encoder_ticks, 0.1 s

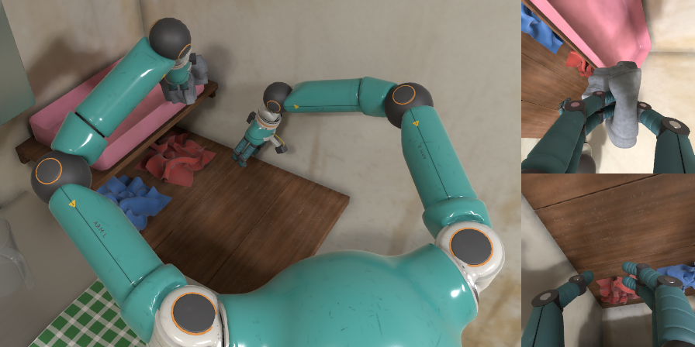R joints 121 39 -107 71 -68 50 109, 647 -27 942, 29 23 -93, -54 84 4, 40, tips 0 -29 146, 12 28 147, -12 28 147. L joints 114 58 -53 88 -106 90 47, 631 136 1220, 65 -11 -75, 75 -10 66, 10, tips 0 33 145, 12 6 144, -12 5 143. Torso joints 442. Base. Camera -352 259 1848, 70 -22 -68, -29 -96 2
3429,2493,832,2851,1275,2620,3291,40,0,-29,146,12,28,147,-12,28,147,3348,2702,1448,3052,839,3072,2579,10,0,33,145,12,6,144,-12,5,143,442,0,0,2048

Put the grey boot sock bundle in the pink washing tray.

3429,2493,832,2851,1276,2620,3290,40,0,-29,146,12,28,147,-12,28,147,3324,2688,1444,2981,774,2972,2526,0,0,27,144,12,10,141,-12,9,142,442,0,0,2048
